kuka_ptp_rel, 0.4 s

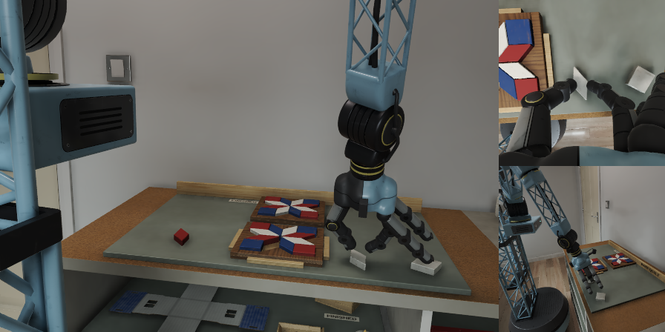R joints 72 54 23 118 -26 -2 56, 504 -425 59, 38 1 -92, 2 -100 0, 17, tips 0 -21 176, 30 125 157, 0 19 178, -30 123 159. Torso joints 635. Camera -352 -446 391, 93 29 -21, 30 -95 2

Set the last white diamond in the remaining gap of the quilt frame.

PTP_REL {A1 -0.63, A2 0.97, A3 -0.67, A4 -0.46, A5 0.10, A6 -0.70, A7 -0.16}
GRIP(17.3)
